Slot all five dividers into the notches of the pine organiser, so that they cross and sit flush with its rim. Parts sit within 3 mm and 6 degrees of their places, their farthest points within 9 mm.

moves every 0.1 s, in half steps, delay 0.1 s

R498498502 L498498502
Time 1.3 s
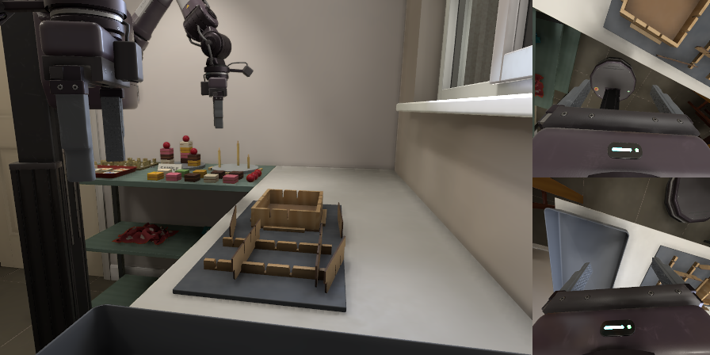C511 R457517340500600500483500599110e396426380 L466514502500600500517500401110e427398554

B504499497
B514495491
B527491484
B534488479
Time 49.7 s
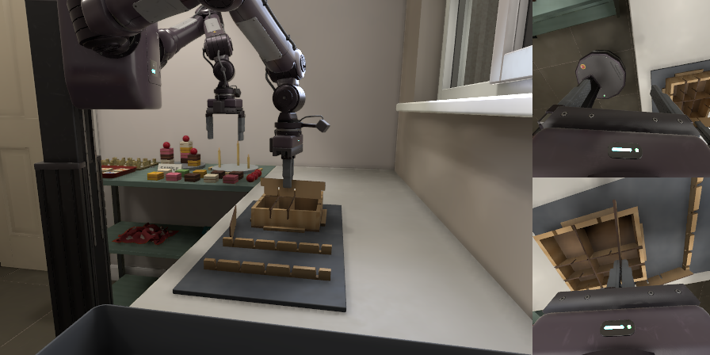C511 R513551471500600500474500404002e481446415 L466527543499600500589500454110e446418603

R495512515500490498500
hold
R498498498
hold
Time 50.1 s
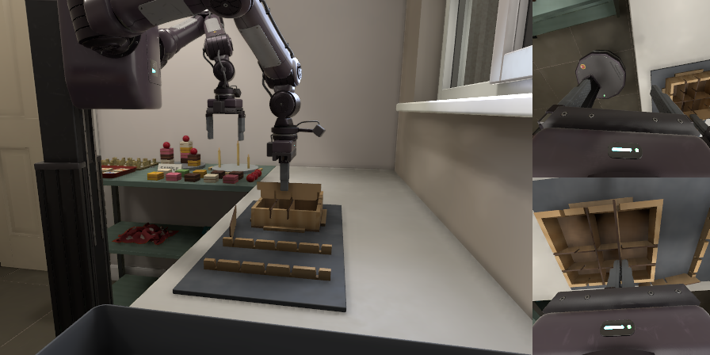C511 R512554474500600500481500402002e482447417 L466527543499600500589500454110e446418603

hold
hold
R498500498
R499500496
hold
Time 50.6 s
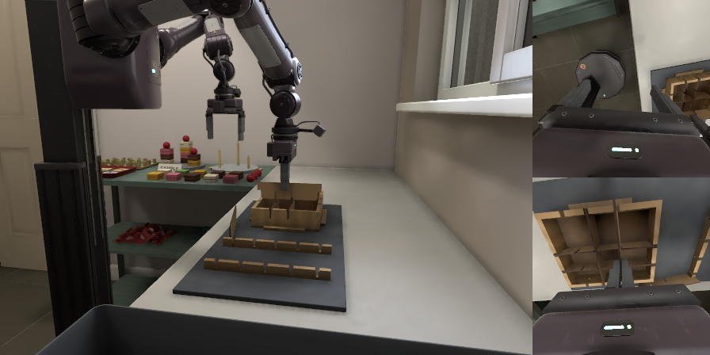C511 R512554473500600500480500402002e482447416 L466527543499600500589500454110e446418603

hold
hold
R498502500
R496506499
R496508499
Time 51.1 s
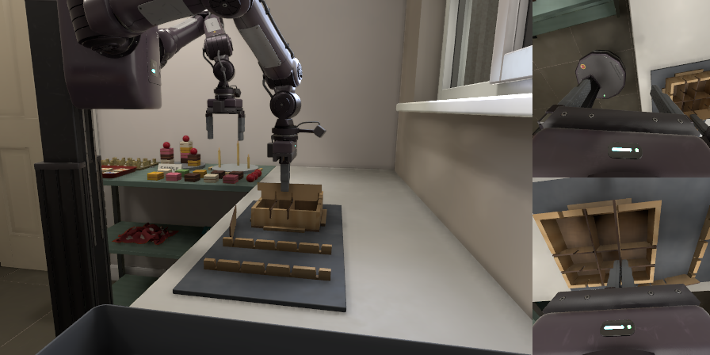C511 R512555473500600500480500402002e482447416 L466527543499600500589500454110e446418603

R498508500
R498510500
R498510500
R498510500
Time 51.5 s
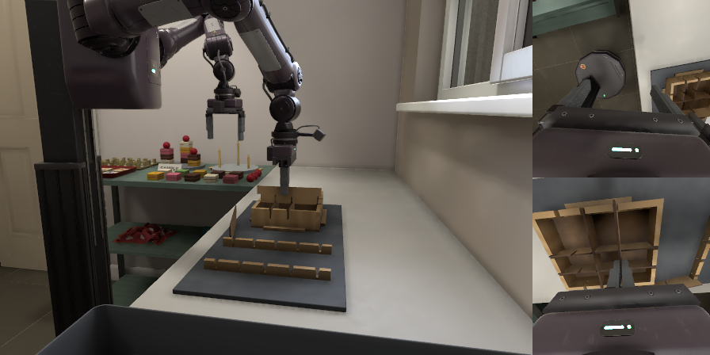C511 R512557473500600500480500402002e482449417 L466527543499600500589500454110e446418603

R498512500
R498512500
R498512500
R498512500500500500500
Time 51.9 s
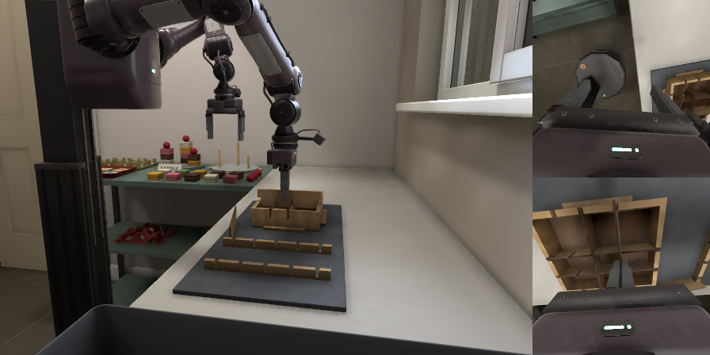C511 R512559473500600500480500402002e482450417 L466527543499600500589500454110e446418603

R498512500
R498510500
R498510500
R498512500
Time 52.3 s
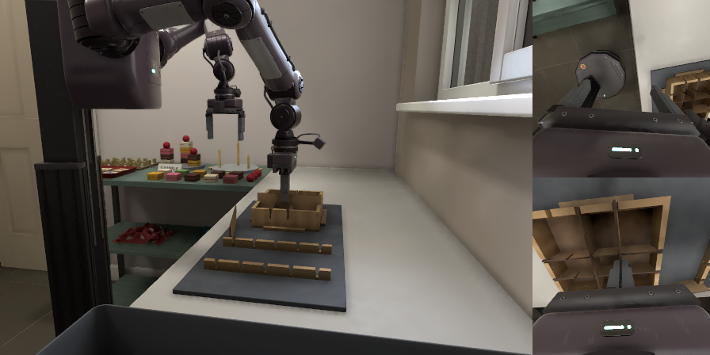C511 R512562473500600500480500402002e483452418 L466527543499600500589500454110e446418603

R498512500
R498510500
R498510500
R496512499
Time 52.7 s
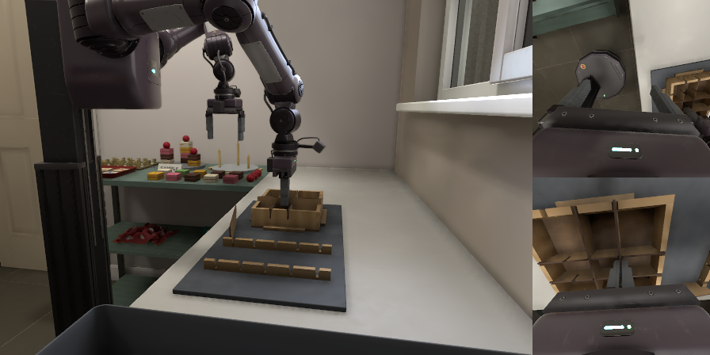C511 R512564473500600500480500402002e483453419 L466527543499600500589500454110e446418603

R496512499
R498512498
R498512498
R498510500
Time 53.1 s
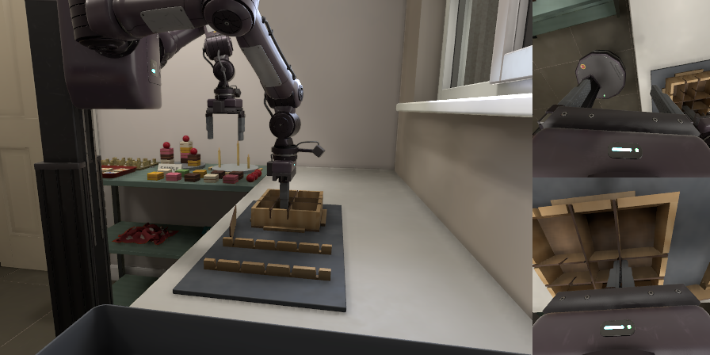C511 R512567473500600500480500402002e483454419 L466527543499600500589500454110e446418603

R498508500
hold
hold
R500500500
hold
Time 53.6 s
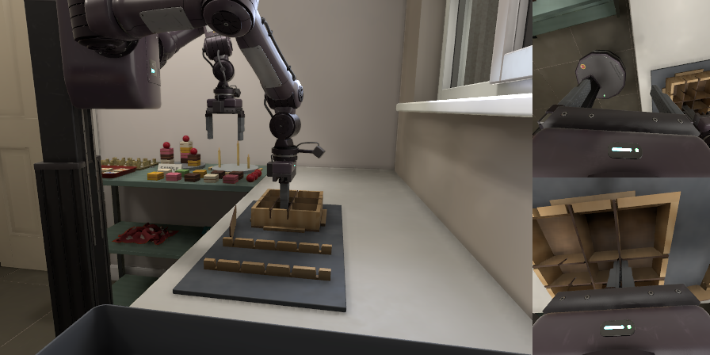C511 R512567473500600500480500402002e483455419 L466527543499600500589500454110e446418603

hold
hold
R498498500
hold
hold
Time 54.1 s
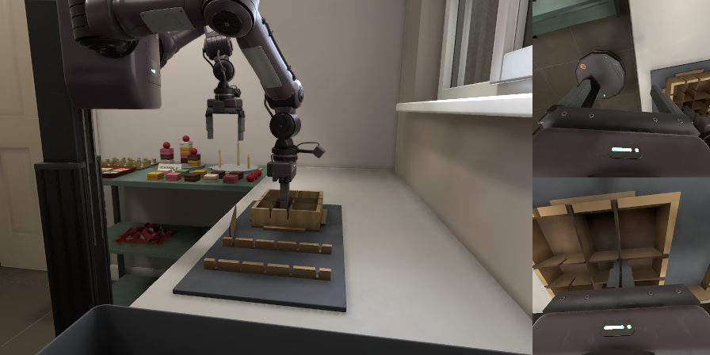C511 R512567473500600500480500402002e483455419 L466527543499600500589500454110e446418603

hold
R498498500500500500516
hold
hold
hold
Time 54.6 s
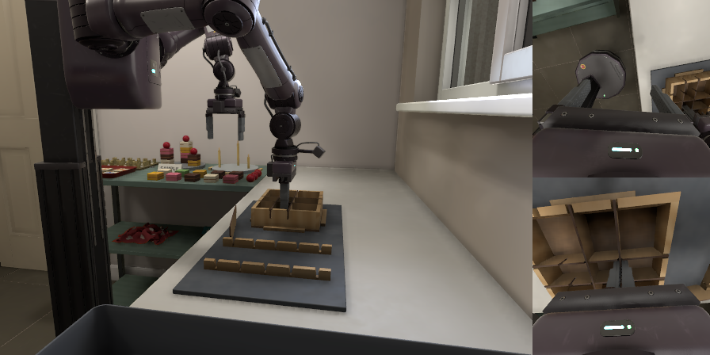C511 R512567473500600500480500402017e483455419 L466527543499600500589500454110e446418603

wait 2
R498498500
R498492500
R498482500
R498460498
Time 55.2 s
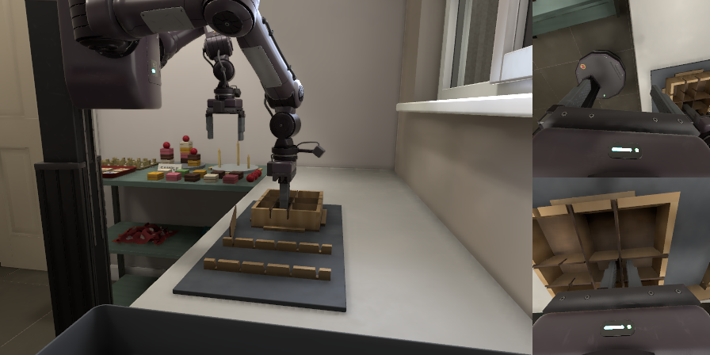C511 R512566473500600500480500402018e483454419 L466527543499600500589500454110e446418603

R496444497500502500500
R487452493502512500500
R476470485500526500500
R464486477500544500500
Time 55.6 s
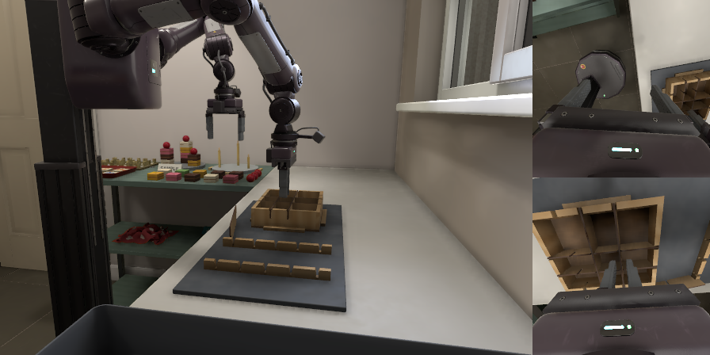C511 R510555472500600500471500404018e481449414 L466527543499600500589500454110e446418603

R449496468500560500500
R440500462500570500500e474510452
R436500459500576500500e471508452
R435500459500578500500
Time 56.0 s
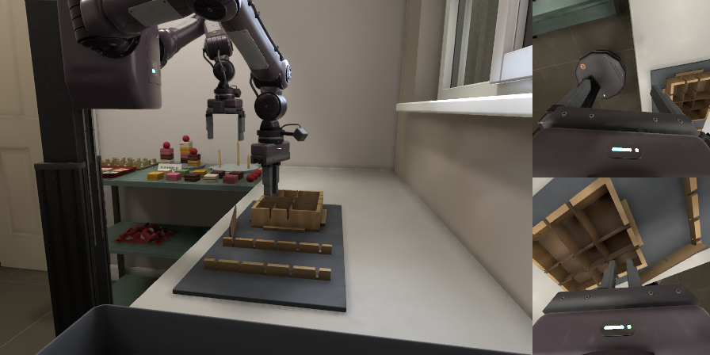C511 R498555464500600500428501431018e475451402 L466527543499600500589500454110e446418603

R434500461500578502500
R436500461500576502500
R444504465500570500500
R454514473500556500500
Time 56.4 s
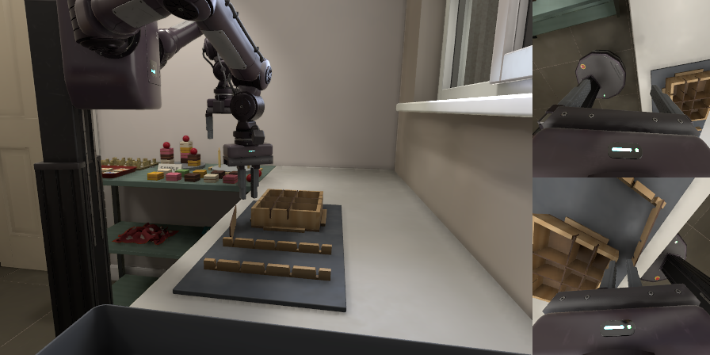C511 R485555455500600500402500480018e466455391 L466527543499600500589500454110e445418603

R467522481500538500500e487510485
R481514490500520500500
R493504497500508502500
hold
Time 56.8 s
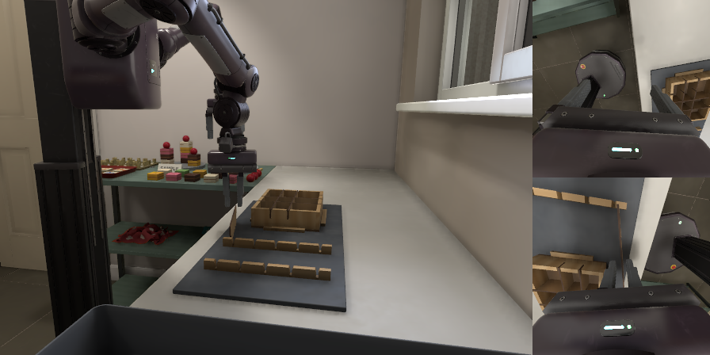C511 R480558453500600500400500499018e463456389 L466527543499600500589500454110e446418603

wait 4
R498498502
hold
hold
R498500502
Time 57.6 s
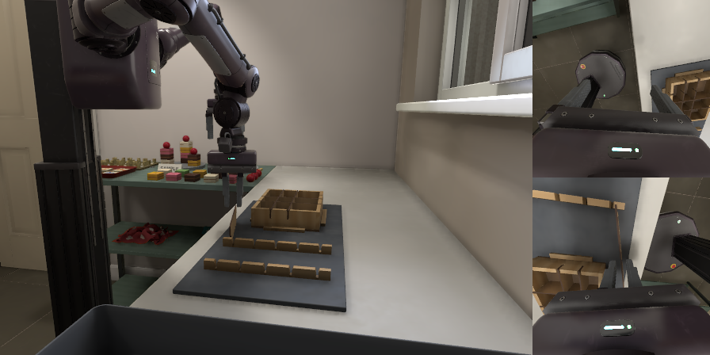C511 R480559453500600500400500499018e464456389 L466527543499600500589500454110e446418603

R498506502
R498512502
R498524500
R498534500
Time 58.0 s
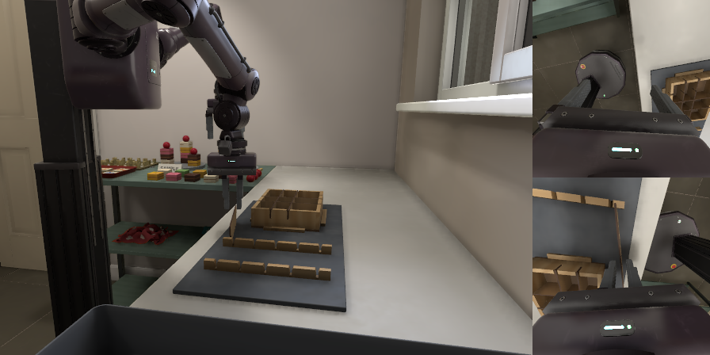C511 R480562453499600500400499499018e464458390 L466527543499600500589500454110e446418603

R498534500
R498528500500500498500
R498516500
R498506502500500500482
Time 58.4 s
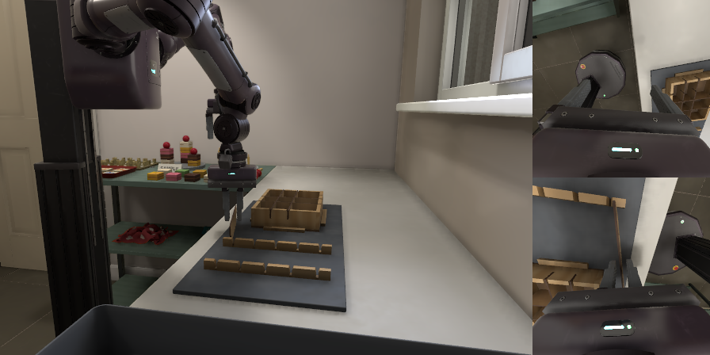C511 R480568453500600500400500499018e465461390 L466527543499600500589500454110e446418603

hold
hold
hold
hold
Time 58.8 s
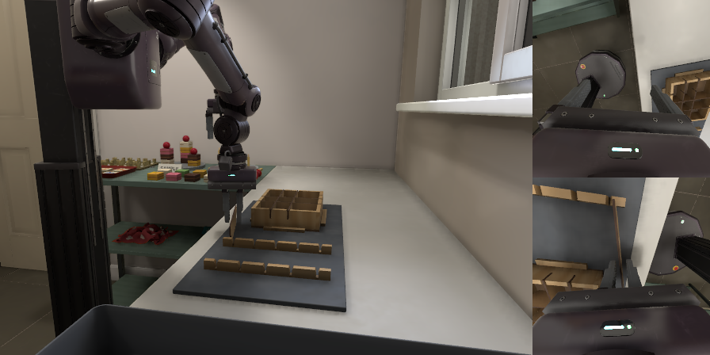C511 R480568453500600500400500499003e465461391 L466527543499600500589500454110e446418603

R498498500
R498496500
R498486500
R498472500
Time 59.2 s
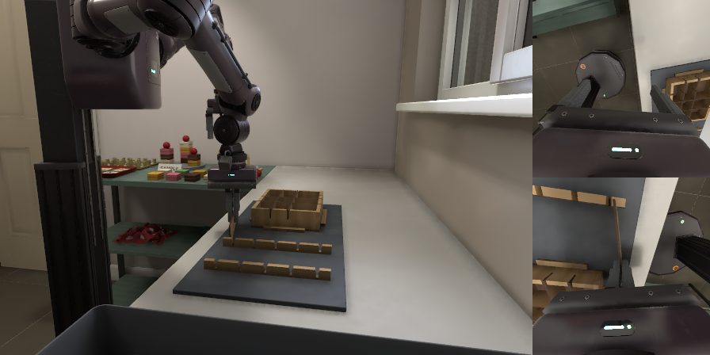C511 R480567453500600500400500499002e465460390 L466527543499600500589500454110e446418603

R498450500
R500432502
R499430504e493466495
R503442507498494500500e503470505
